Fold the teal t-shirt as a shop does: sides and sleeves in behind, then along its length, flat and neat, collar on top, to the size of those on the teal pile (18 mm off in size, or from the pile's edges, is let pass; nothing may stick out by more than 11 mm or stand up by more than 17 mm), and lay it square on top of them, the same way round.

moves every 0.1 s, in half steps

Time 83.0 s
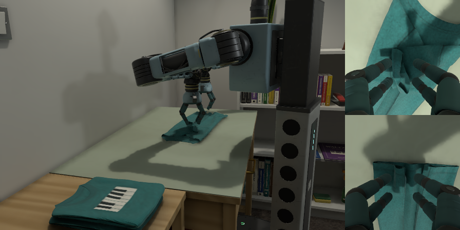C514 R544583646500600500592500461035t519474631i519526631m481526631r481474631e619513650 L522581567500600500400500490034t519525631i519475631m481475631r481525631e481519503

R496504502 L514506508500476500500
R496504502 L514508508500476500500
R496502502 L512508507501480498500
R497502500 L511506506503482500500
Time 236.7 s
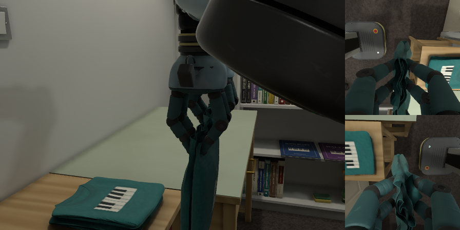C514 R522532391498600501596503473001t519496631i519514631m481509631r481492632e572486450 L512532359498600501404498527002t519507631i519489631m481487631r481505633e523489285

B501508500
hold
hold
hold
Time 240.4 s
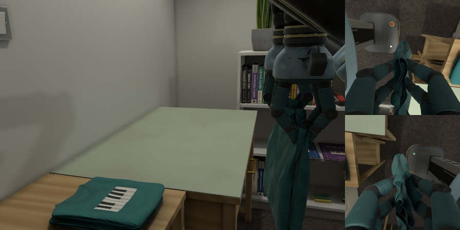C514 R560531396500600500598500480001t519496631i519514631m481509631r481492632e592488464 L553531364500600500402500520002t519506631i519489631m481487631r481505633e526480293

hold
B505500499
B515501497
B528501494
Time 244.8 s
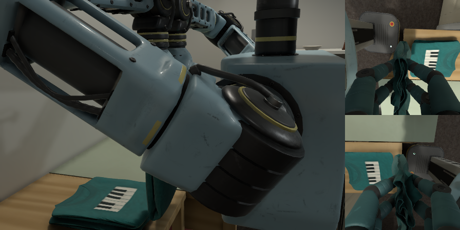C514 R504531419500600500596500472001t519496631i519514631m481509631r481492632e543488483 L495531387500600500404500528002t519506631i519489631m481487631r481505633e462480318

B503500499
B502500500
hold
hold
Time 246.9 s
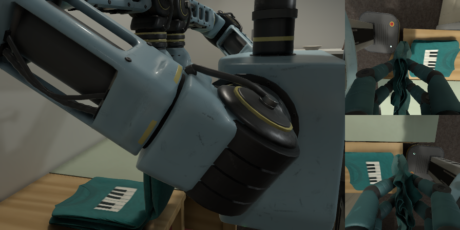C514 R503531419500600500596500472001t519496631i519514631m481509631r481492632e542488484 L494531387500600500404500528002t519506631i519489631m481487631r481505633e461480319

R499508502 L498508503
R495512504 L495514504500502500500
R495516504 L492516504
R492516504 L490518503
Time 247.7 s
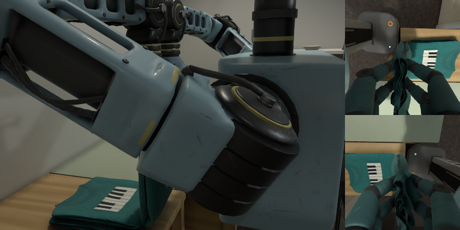C514 R500536420500600500596500472001t519496631i519514631m481509631r481492632e541490484 L491536389500600500404500529002t519506631i519489631m481487631r481505633e459482319

R484518505 L482518504
R481518505500502500500 L479518504500500497500
R478516506500502497500 L478516506
R475514506498500493500 L475514506499500494500
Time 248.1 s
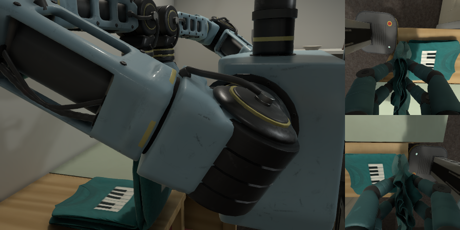C514 R497539421501600500596499471001t519496631i519514631m481509631r481492632e539491484 L487539390501600500404501529002t519506631i519489631m481487631r481505633e458485319

R474512508499500492500 L474512508498500493500
R474510508497500490500 L472510506497500490500
R474510508497500490500 L472510506497500490500
R472510506496500492500 L472510506497500490500
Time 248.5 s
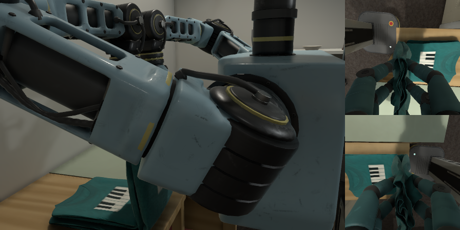C514 R493541423507600498595493471001t519496631i519514631m481509631r481492632e536493484 L483541391506600498405507529002t519506631i519489631m481487631r481505632e456487319

R472510506498500493500 L474510508498500493500
R474512508498500493500 L477512507498500493500
R477512507498500493500 L477512507498500493500
R478514506498500493500 L478514506498500493500
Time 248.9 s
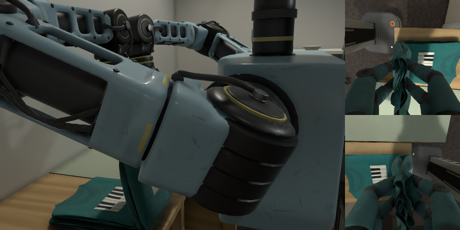C514 R488543424511599496595488471001t519496631i519514631m481509632r481492632e533494483 L479543393511599497405511529002t519506631i519489631m481487631r481505632e455490320

R481514505499500494500 L479514504498500493500
R482514504499500494500 L481516505499500494500
R484514505499500494500 L482514504499500494500
R484514505499500494500 L485514503499500494500
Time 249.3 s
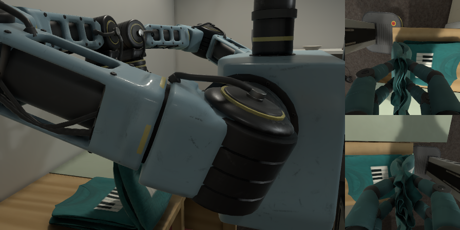C514 R485545425514599496595485471001t519496631i519514631m481509632r481492632e530495482 L475545394514599496405515529002t519506631i519489631m481487632r481505632e454493321

R485512503498500496500 L485512503
R488510503498500496500 L488510503498500496500
R489508501 L490510503
R493506502 L494506501500500497500
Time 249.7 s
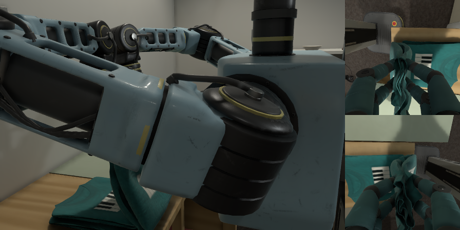C514 R483547426517598495594483471001t519496631i519514631m481509632r481492632e529496482 L473547394516599495406517529002t519506631i519489631m481487632r481505632e454494321

hold
hold
hold
hold
hold
hold
hold
L501500498
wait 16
R498498499500500497500 L498498499498500499500
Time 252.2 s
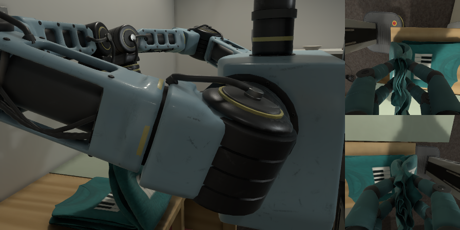C514 R482548426517598495594483471001t519496631i519514631m481510632r481492632e528497482 L473547394517598495406518529002t519506631i519489631m481487632r481505632e453495321

R496498499 L494498501
R492498501498500496500 L492498501498500496500
R490498503498500496500 L490498503
R488498503499500494500 L488498503499500494500
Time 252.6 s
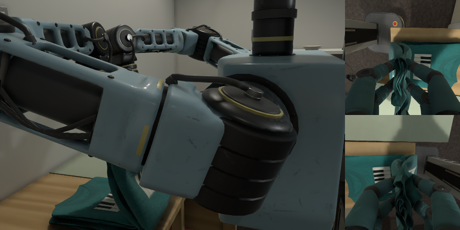C514 R481547426518598494594481472001t519496631i519514631m481510632r481492632e527497481 L472547395518598494406519528002t519506631i519489631m481487632r481505632e453495322

R486498505 L486496505499500494500
R485498503499500494500 L485496503499500494500
R485496503 L485496503498500496500
R485496503499500494500e487496490 L485498503498500496500
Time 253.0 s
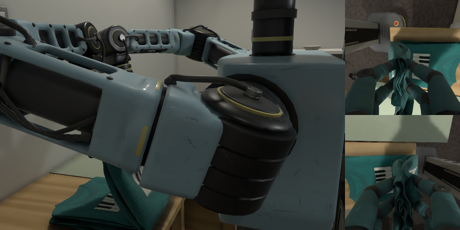C514 R479547427521597494593478472001t519496631i519514631m481510632r481492632e525497480 L469547396521598494407522528002t519506631i519489632m481487632r481505632e453496323

R485496503e487496490 L486498505498500496500
R485496503498500496500e487496490 L486498505499500494500
R488496503498500496500 L488498503
R489498504498500496500 L488498503
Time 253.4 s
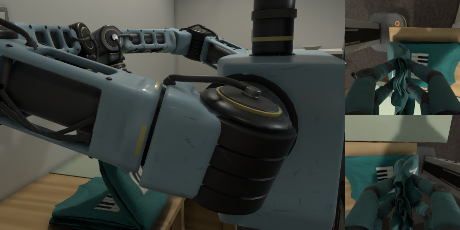C514 R476547428524597493593475472001t519496631i519514631m481510632r481492632e524496479 L467547397524597493407525528002t519506631i519488632m481487632r481505632e453497324

R490498503 L490498503500500497500
L494498501
hold
hold
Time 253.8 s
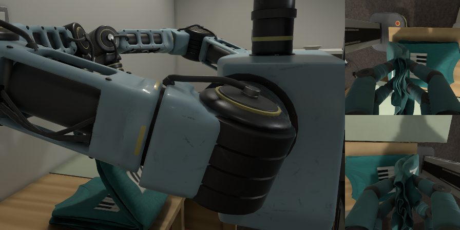C514 R475547429525597492592474472001t519497631i519514631m481510632r481492632e523497478 L465547397525597493408526528002t519506631i519488632m481487632r481505632e453497325

L501498498
hold
hold
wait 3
R498498499500500497500 L498500499498500499500
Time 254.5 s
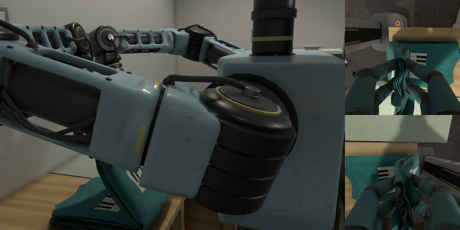C514 R475547429525597492592474472001t519497631i519514631m481510632r481492632e523497478 L465546397525597493408526528002t519506631i519488632m481487632r481505632e453497325

R494500501 L496500499500500497500
R492500501498500496500 L492500501498500496500
R490500503498500496500 L490500503
R489500501498500496500 L488500503498500496500
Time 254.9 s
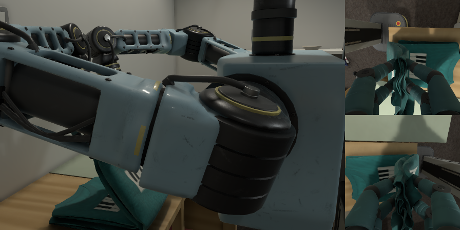C514 R473547429527596492592472472001t519497631i519514631m481510632r481492632e521497477 L464547397527596492408528528002t519506631i519488632m481487632r481505632e453498325

R488500503499500494500 L488500503
R488500503 L488500503499500494500
R488500503 L488500503
R490500503500500497500 L489498501
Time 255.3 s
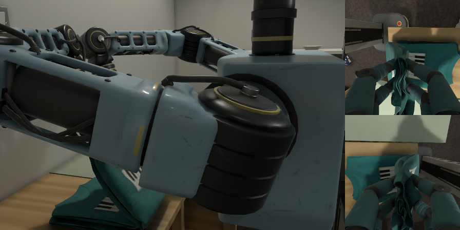C514 R471547430529595491591470472001t519497631i519514631m481510632r481492632e520497476 L462547398529595491409530528002t519506631i519488632m481487632r481505632e453499327

R492498501 L492498501500500497500
R494498501500500497500 L494498501
hold
hold
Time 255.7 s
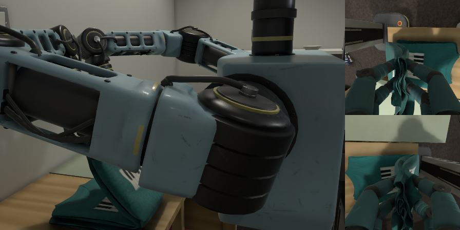C514 R470547430530595491591468472001t519497631i519514631m481510632r481492632e518498475 L460547398530595491409532528002t519506631i519488632m481487632r481505632e453499327

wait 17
R501500498 L501500498
R500504500498500499500 L498504499498500499500
R494510501 L494510501
R490514503498500496500 L490516503498500496500
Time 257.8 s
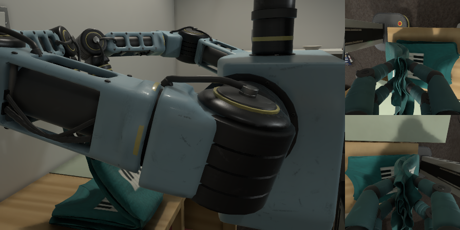C514 R470547430531595490591468473001t519497631i519514631m481510632r481492632e518498475 L460547399531595491409532527002t519506631i519488632m481487632r481505632e453500328

R488518503 L488520503499500494500
R488522503499500494500 L485522503499500494500
R485524503499500494500i500460472 L485524503499500494500
R484526505499500494500 L485526503
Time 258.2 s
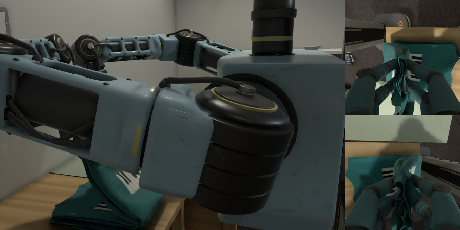C514 R467551431533594490590465473001t519497631i519514631m481510632r481492632e516500474 L458551399534594490410535527002t519506631i519488632m481487632r481504632e452502330

R484528505499500494500 L484528505499500494500
R484530505499500494500 L482528504499500494500
R481530505498500493500 L481530505498500493500
R481532505 L481532505
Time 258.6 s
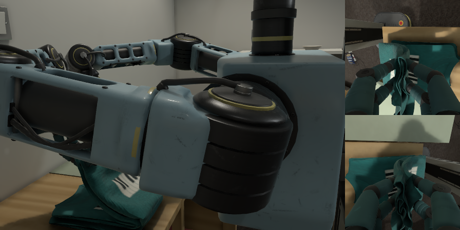C514 R464556432537592489588462473001t519497631i519514631m481510632r481492631e513503472 L455555400537592489412538527002t519506631i519488632m481487632r481504632e452505332

R481534505498500493500 L481534505498500493500
R481534505 L482534504
R482534504499500494500 L482534504498500493500
R484532505499500494500 L482534504
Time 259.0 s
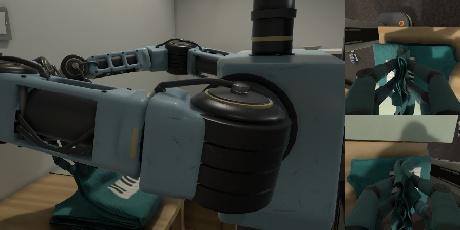C514 R461561433540591488587458473001t519497631i519514631m481510632r481492631e509506470 L451561401540591488413542526002t519506631i519488632m481487632r481504632e452509335

R484534505498498493500 L484534505499500494500
R482532506 L484532505499500494500
R484532505498500496500 L484532505
R484528505 L484528505m500540471
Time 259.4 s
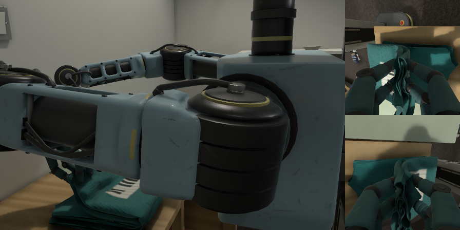C514 R458566434543589487586455474001t519497631i519514631m481510632r481492631e506509467 L448566402543589487414545526002t519506631i519488632m481487632r481504632e453513338

R485528503 L485528503
R485526503 L488524503
R488524503 L488524503
R489520501 L488520503
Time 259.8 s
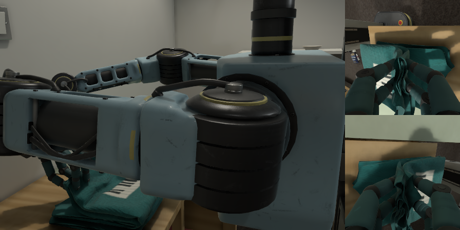C514 R455571435543589487585455474001t519497631i519514631m481510632r481492631e504512464 L446571403543589487415545526002t519506631i519488632m481487632r481504632e454515341

R492516501 L490518503
R495510504
R499506502 L498506499
hold
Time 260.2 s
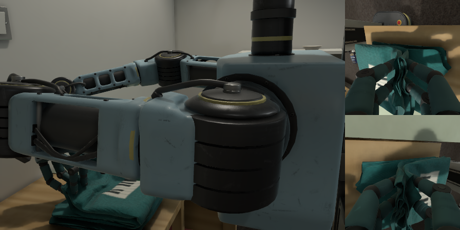C514 R454573435543589487585455474001t519497631i519514631m481510632r481492631e503513463 L444573404543589487415545526002t519506631i519488632m481487632r481504632e454516342

hold
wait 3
L501498498498500499500
hold
hold
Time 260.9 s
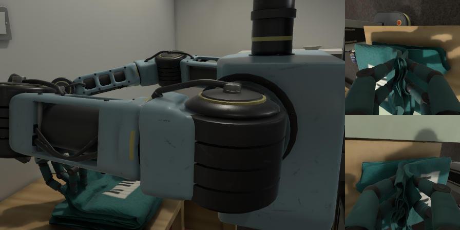C514 R454573435543589487585455474001t519497631i519514631m481510632r481492631e503513463 L444573404543589487415545526002t519506631i519488632m481487632r481504632e454517343

hold
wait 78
R498502499 L501502498
R497506500 L498506499
R494510501 L494510501
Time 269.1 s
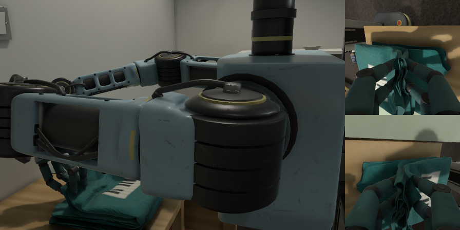C514 R453574435543589487585455474001t519497631i519514631m481510632r481492631e503514463 L444574404543589487415545526002t519506631i519488632m481487632r481504632e455517343

R493512502 L492514501
R492514501 L492516501
R490516503 L490518503
R490518503 L490518503
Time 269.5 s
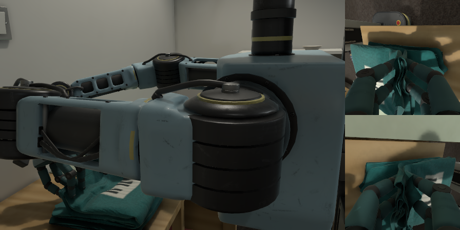C514 R452576436543589487585455474001t519497631i519514631m481510632r481492631e502515461 L442576404544589487415546526002t519506631i519488632m481487632r481504632e456518345

R490518503 L489518501
R490520503 L489518501
R489520501 L490518503
R490518503 L490518503
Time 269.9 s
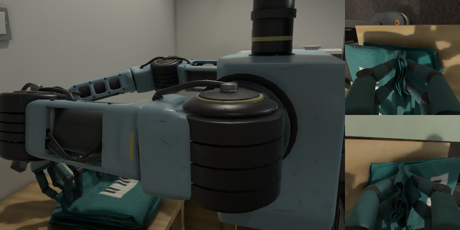C514 R450579437544589487585454474001t519497631i519514631m481510632r481492631e500517458 L440579405544589487415546526002t519506631i519488632m481487632r481504632e457521348

R490516503 L492516501
R493514502 L493514499
R494512501 L494514501502500501500
R496508502
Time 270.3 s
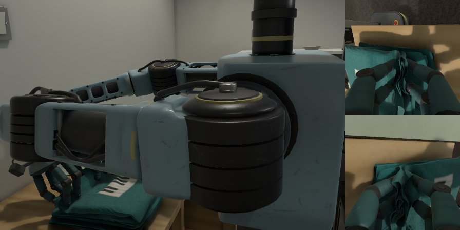C514 R448582437544589487585454474001t519497631i519514631m481510632r481492631e499519456 L439581406544589487415546526002t519506631i519488632m481487632r481504632e459522351

hold
hold
hold
hold
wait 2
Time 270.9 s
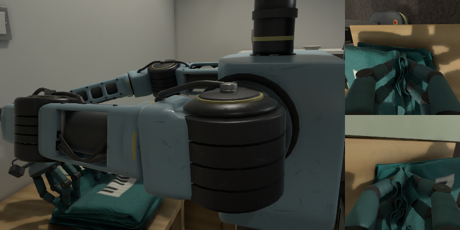C514 R448582437544589487585454474001t519497631i519514631m481510632r481492631e499520455 L438582406543589487415545526002t519506631i519488632m481487632r481504632e459523352

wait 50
R501496498 L501496498
R501488498t500519487i500467479m500468478r500532477 L501490498t500479487i500533478m500533478r500467474
R501484498t500495498i500491494m500493494r500506494 L501484498t500503498i500508494m500508494r500495493
R501482498500500503500t500476501i500517500m500521500r500477500 L501484498t500526500i500481499m500482499r500526499
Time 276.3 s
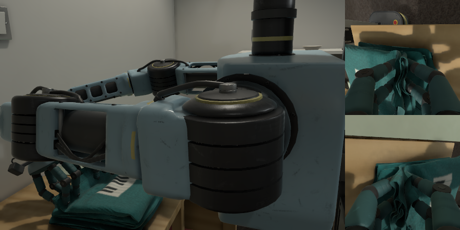C514 R448581437543589487585455474004t519492630i519512630m481511631r481491630e499519455 L438581406543589487415545526005t519510630i519488630m481487630r481506631e459522351

R500484500502500504500t500471501i500526500m500528500r500469500 L498484499502500504500t500530501i500473500m500475500r500534499
R497484500501500506500t500470500i500528501m500530500r500468500 L498484499t500528500i500471501m500472501r500534500
R496486502502500507500t500484499i500515500m500516499r500483499 L494484501502500507500t500512499i500485500m500485500r500518499
R490488503t500494500i500505500m500505500r500494500 L492486501502500507500t500503500i500495500m500495500r500506500
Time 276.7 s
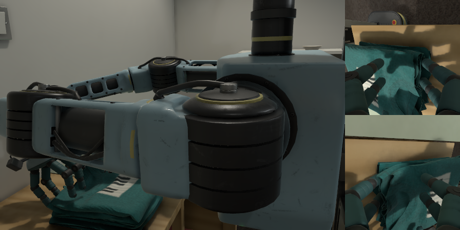C514 R447579438541590488587457474061t519461631i519538631m481539631r481461631e499517457 L437578406541590488414543526061t519539631i519462631m481461631r481539631e458520350

R489490504502500507500 L489490501502500507500
R488490503m500499500r500501500 L489492501502500507500r500499500
R490492503502500504500 L490494503
R492494501502500504500 L492494501502500504500
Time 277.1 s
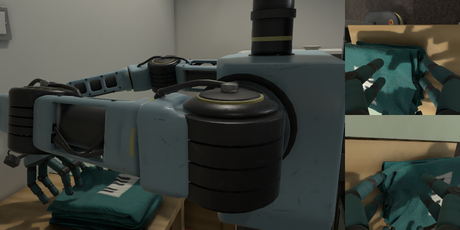C514 R444577438539592488588460473061t519461631i519538631m481538631r481462631e499516456 L435577407538592489412540527060t519538631i519462631m481462631r481538631e459519351

R494496501
hold
hold
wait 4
L504500495
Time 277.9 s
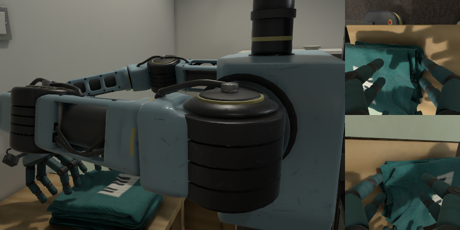C514 R444577439538592489588461473061t519461631i519538631m481538631r481462631e499516455 L434577407538592489412539527060t519538631i519462631m481462631r481538631e459519352

hold
hold
hold
R502496501502500504500t500494500i500506500m500506500r500494500 L501494498502500504500t500506500i500494500m500494500r500506500
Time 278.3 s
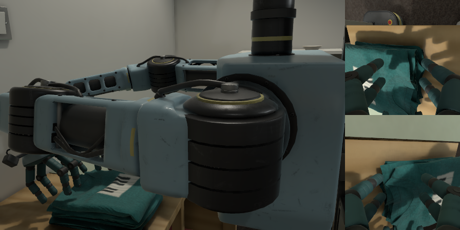C514 R444577439538592489588461473061t519461631i519538631m481538631r481462631e499516455 L434577407538592489412539527060t519538631i519462631m481462631r481538631e459519351

R499490502501500508500t500493500i500507500m500508500r500492500 L498490499501500508500t500508500i500493500m500493500r500507500
R496486502503500512500 L496484499503500512500
R494482501503500512500 L494482501505500514500
R494478501505500514500r500499500 L496480499505500514500r500502500
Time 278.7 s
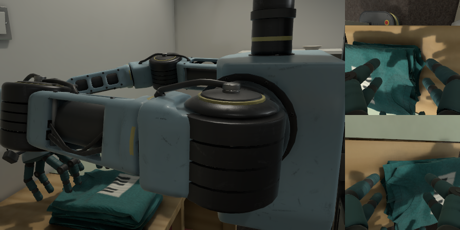C514 R443575439533594490590466473073t519455631i519545631m481545631r481455631e500514458 L433575407532594490410534527074t519546631i519455631m481456631r481544631e457517348

R496476499505500514500 L496478499505500514500m500499500
R497474500505500516500 L497472498505500516500
R500470500505500516500 L498470499505500516500
R503466500505500516500 L501466498505500516500
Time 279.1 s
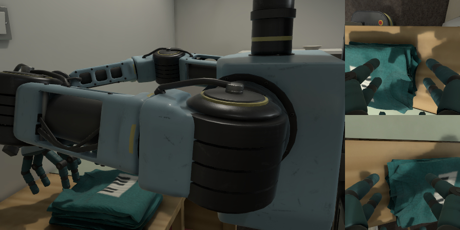C514 R442572439525597493592474472074t519455631i519545631m481546631r481455631e502511461 L432571407524597492407525528075t519546631i519455631m481455631r481545631e455513344

R507464498505500516500 L507464498506500515500
R510460497505500516500 L509460495506500515500
R514458495503500515500e523466523 L515458494505500514500
R518456494505500514500 L518456494505500514500
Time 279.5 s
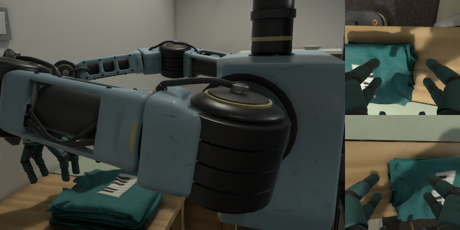C514 R442566439516599495594484472074t519455631i519545631m481546631r481455631e506506466 L433566407516599495406516529075t519546631i519455631m481455631r481545631e454508339

R521454493505500514500 L519454492505500514500
R525454491503500512500 L525454491503500512500e501464473
R527452491504500511500 L526454490503500512500e502462474
R531454489503500510500 L531454489503500510500
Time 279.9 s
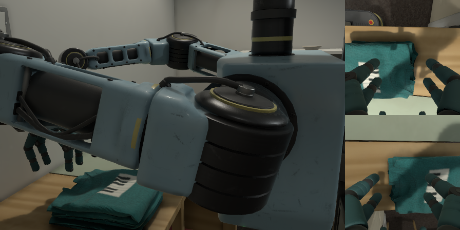C514 R445559438508600498595491471074t519455631i519545631m481546631r481455631e511501470 L436558406508600498405509529075t519546631i519455631m481455631r481545631e454502334

R534452489503500510500 L533454487504500508500
R535454487502500507500 L538454487502500507500
R538456487502500507500 L538456487502500507500
R541458486 L541458486501500506500
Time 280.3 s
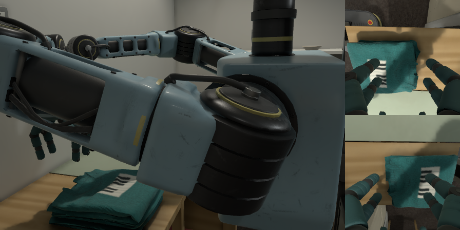C514 R451551436503600499596497471074t519455631i519545631m481546631r481455631e516497473 L441551405503600499404503529075t519546631i519455631m481455631r481545631e454497330

R541460486502500504500 L541460486
R543462488500500503500 L542462485500500503500
R542466485500500503500 L542466485500500503500
R542470485 L542470485
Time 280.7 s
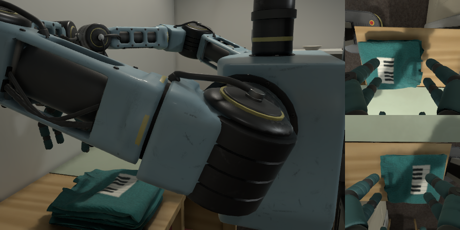C514 R457545435501600500596499471074t519455631i519545631m481546631r481455631e521494476 L447545402501600500404501529075t519546631i519455631m481455631r481545631e455493326

R542472485 L542472485
R540476488500500500500 L539476485500500500500
R537478488 L537478485
R534482489 L534482489
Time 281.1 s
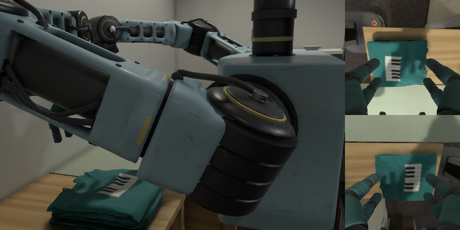C514 R463541433500600500596500471074t519455631i519545631m481546631r481455631e525492478 L454541400500600500404500529075t519546631i519455631m481455631r481545631e456490324

R531486489 L530486491500500500500
R522490492 L522490492
hold
L505498496
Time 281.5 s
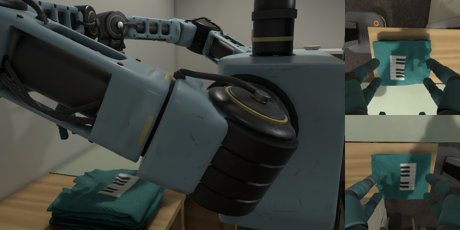C514 R467539431500600500596500471074t519455631i519545631m481546631r481455631e527492479 L458539399500600500404500529075t519546631i519455631m481455631r481545631e456489323

hold
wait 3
L500498500
hold
hold
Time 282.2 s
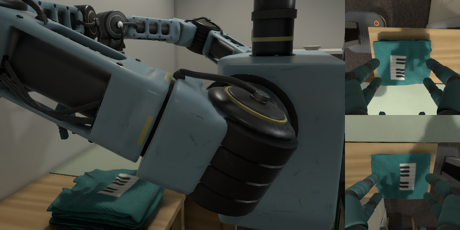C514 R467539431500600500596500471074t519455631i519545631m481546631r481455631e527492479 L457539399500600500404500529075t519546631i519455631m481455631r481545631e456489323

hold
R497504500t500504500i500495500m500495500r500505500 L497504500t500496500i500505500m500505500r500495500
R490508503 L490508503
R484514505t500504500i500495500m500495500r500505500 L485514503502500501500t500496500r500495500
R479516507499500502500t500504500i500495500m500495500r500505500 L479516504t500496500i500505500m500505500r500495500
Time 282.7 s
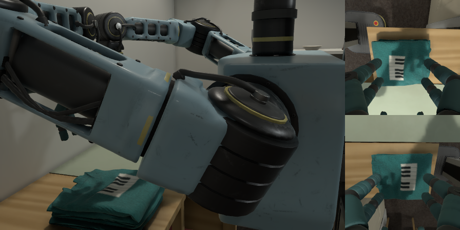C514 R466541432500600500596500471066t519458631i519541631m481541631r481459631e526492478 L456540400500600500404500529067t519542631i519459631m481459631r481541631e456490324

R477518507t500504500i500495500m500495500r500505500 L478518506503500500500t500496500i500505500m500505500r500495500
R475520509t500505500i500495500m500495500r500505500 L475520506t500495500i500505500m500505500r500495500
R474522508499500502500t500505500i500495500m500495500r500505500 L475524506t500495500i500505500m500505500r500495500
R473526509t500505500i500495500m500495500r500505500 L475526506503500500500t500495500i500505500m500505500r500495500
